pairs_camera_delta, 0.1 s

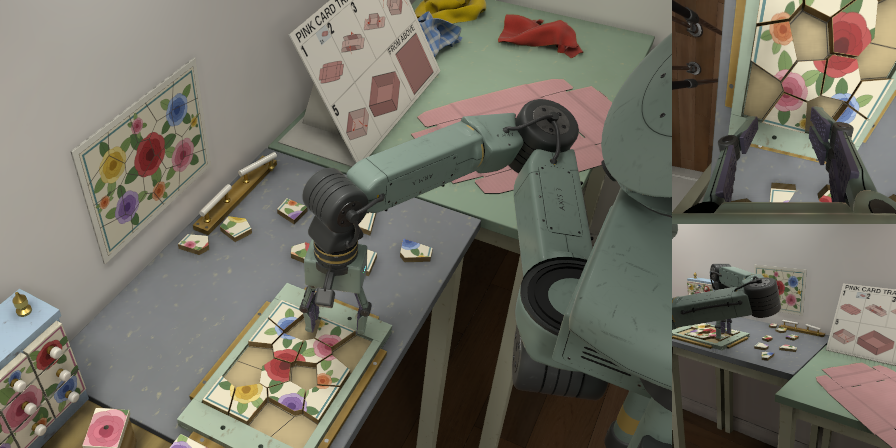R 1 150 1214, 1 74 67, -98 -14 17, 66. Base. Camera 976, -1 -74 -67

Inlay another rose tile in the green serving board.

position x=+4 y=-25 z=+14 rotation rx=+0.0 ry=+0.0 rz=+0.0 grip=-1 | base forward=+0 left=+0 turn_left=+0.0
